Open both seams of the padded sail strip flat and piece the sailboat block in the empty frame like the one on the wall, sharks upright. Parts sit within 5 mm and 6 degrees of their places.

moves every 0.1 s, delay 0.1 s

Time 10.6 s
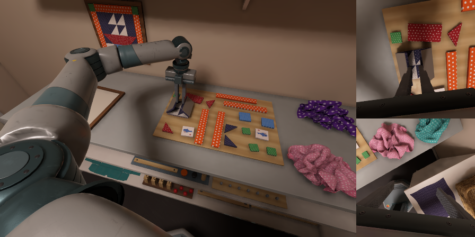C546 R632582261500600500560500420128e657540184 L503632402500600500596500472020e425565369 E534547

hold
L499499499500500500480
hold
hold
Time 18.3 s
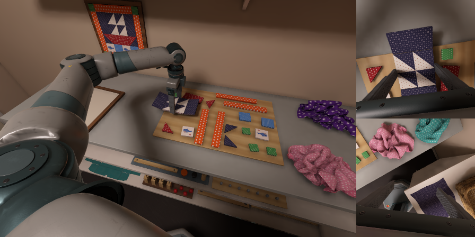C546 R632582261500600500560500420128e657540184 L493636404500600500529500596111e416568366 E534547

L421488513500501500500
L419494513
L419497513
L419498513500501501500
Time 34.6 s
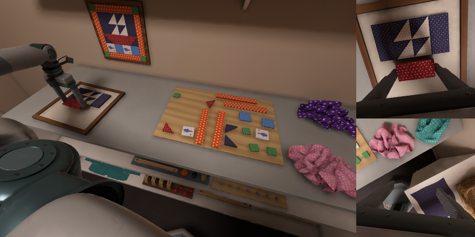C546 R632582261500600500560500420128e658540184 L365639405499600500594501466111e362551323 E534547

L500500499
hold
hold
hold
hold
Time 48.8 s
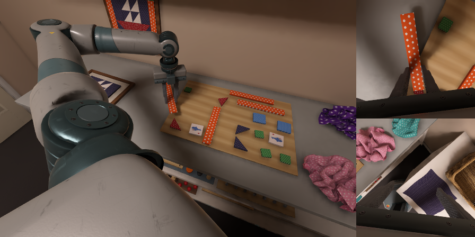C550 R635580219500600500532500405128e635539137 L489632387500600499598500522035e409554370 E552550

L431498544501480501500
L431498544501480501500e471485475
L431499544501480500500
L431499544501480500500
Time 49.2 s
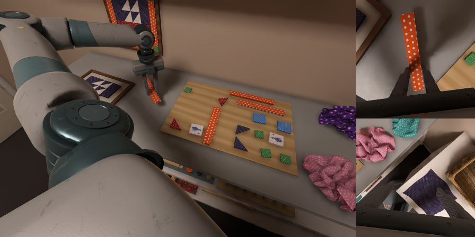C550 R635581219500600500532500405128e635539137 L465632403500600499590500544035e396546360 E552550

L431499544501480500500
L431499544501480501500
L431499544501481501500
L431499543500481501500
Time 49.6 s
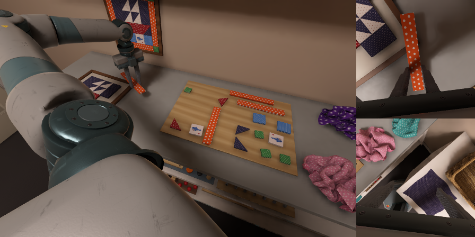C550 R635581219500600500532500405128e636539137 L442632419500600499577500564035e390544355 E552550

L433498543501481501500e503504503
L435498541501480501500e507508508
L443500537501480501500e510509510
L452503531501481501500e513510514
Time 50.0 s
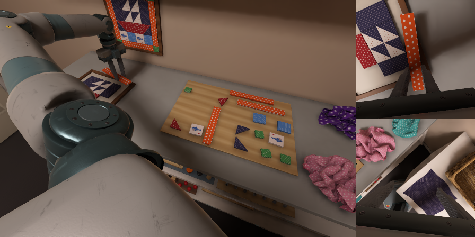C550 R635581219500600500532500405128e636539137 L418632434500600499559500580035e391544355 E552550

L466506522501484501500
L478508514501489501500
L489508507501494501500
L496506502
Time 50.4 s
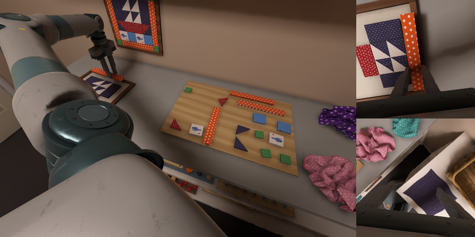C550 R635581219500600500532500405128e636539137 L407634441500600500544500590035e395547359 E552550

L499503500500499500500
L501501499
hold
hold
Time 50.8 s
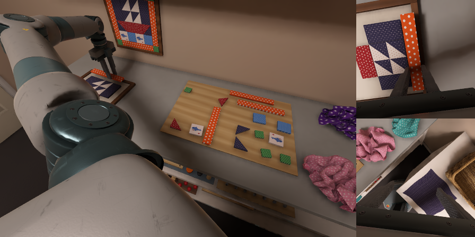C550 R635581219500600500532500405128e636539137 L406636442500600500543500590035e396548360 E552550

hold
hold
hold
L500498498
L501498498
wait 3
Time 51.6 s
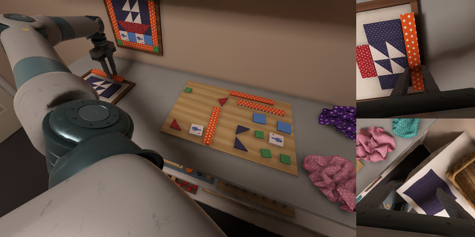C550 R635581219500600500532500405128e636539137 L406636442500600500543500590035e396548360 E552550

L499504497
L498509497
L497511496
L498509496
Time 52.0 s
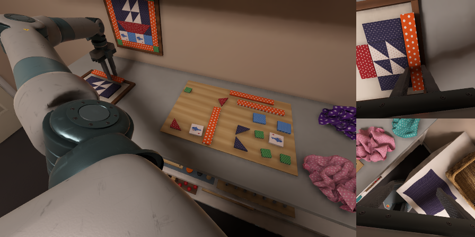C550 R635581219500600500532500405128e636539137 L406639441500600500543500590035e396548360 E552550

L498506496
L498504495
L499503497
L500503498
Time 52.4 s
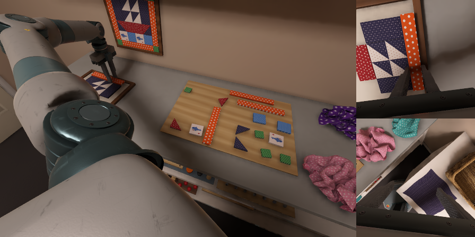C550 R635581219500600500532500405128e636539137 L405641440500600500543500590035e396548360 E552550

hold
L500500499500500500510
L500499499500500500509
hold
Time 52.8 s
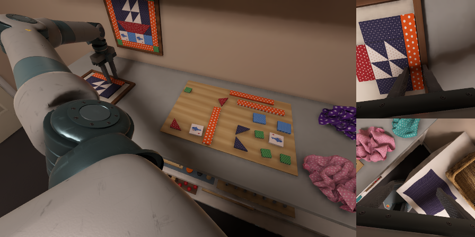C550 R635581219500600500532500405128e636539137 L405642440500600500543501590045e396548360 E552550

hold
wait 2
L501490498
L505482497
L519476494501504500500
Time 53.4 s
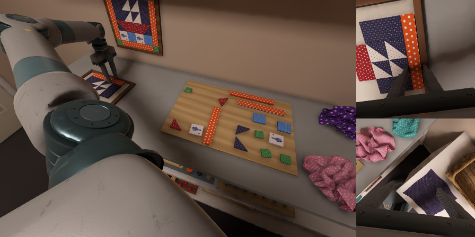C550 R635581219500600500532500405128e636539137 L406640440500600499543501590044e395547359 E552550

L535475489501509500500
L554479484500515500500
L566484481500520500509
L574491479499523500500
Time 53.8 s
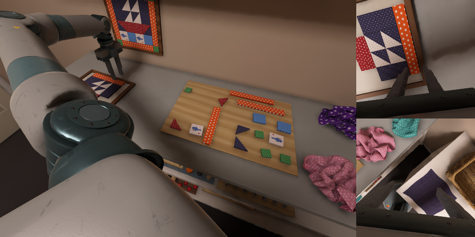C550 R635581219500600500532500405128e636539137 L419633437500600500553500585044e394545358 E552550

L576495478500525500500
L577498477499525499500
L576499477500525499500
L576499478500524499500
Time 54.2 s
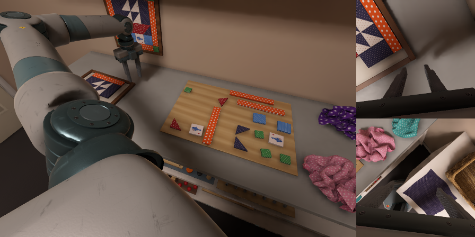C550 R635581219500600500532500405128e636539137 L445632429499600500576501566053e396546360 E552550

L576499478500524499500
L577499478499524500500
L577499478499525500500
L577499478500525500500
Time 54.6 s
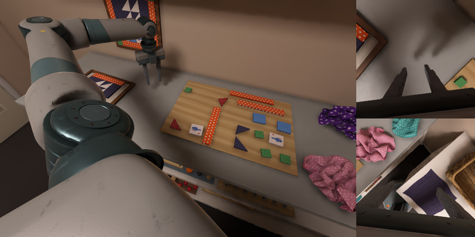C550 R635581219500600500532500405128e636539137 L475632421499600500593501537053e408553370 E552550

L576499478500525499500e545518526
L576499477500524499500
L576498478500524499500
L576499478500524500500
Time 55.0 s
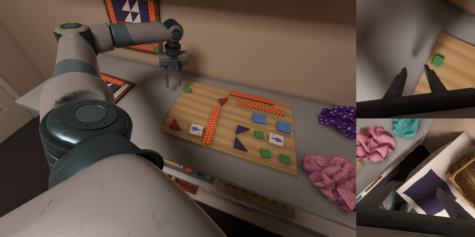C550 R635581219500600500532500405128e635539137 L501632414500600500600500508053e424560378 E552550

L576499478500525500500
L576499478500525500500e566514518
L576499478500524499500e568511515
L574499478500524499500
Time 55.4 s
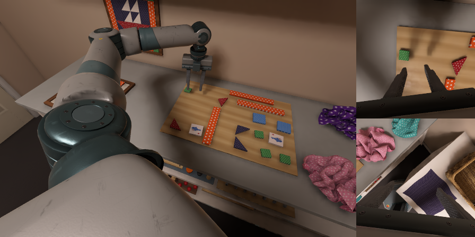C550 R635581218500600500532500405128e635539137 L525632407499600500598501482053e440564383 E552550

L571499479500524499500
L563500481500525500500
L553502484500524500500
L538505489500520500500
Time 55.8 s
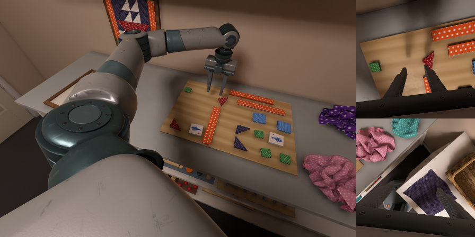C550 R635580218500600500532500405128e635539137 L548632400499600500589501454053e462567386 E552550

L525506493500514499500
L512506496500508499500
L504505498
L500504499
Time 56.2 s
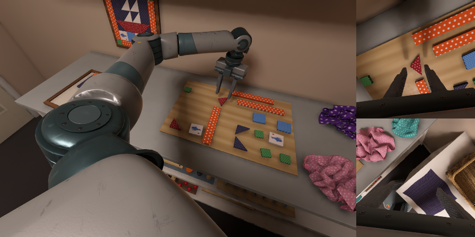C550 R635580218500600500532500405128e635539137 L557634398499600499580500440053e473569386 E552550

hold
L499501500
hold
hold
hold
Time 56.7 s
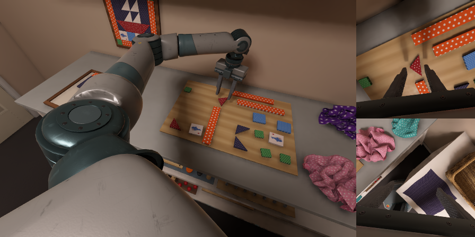C550 R635580218500600500532500405128e635539137 L557635398500600500580500440053e473569386 E552550

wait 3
L498500500
hold
hold
L499499499
hold
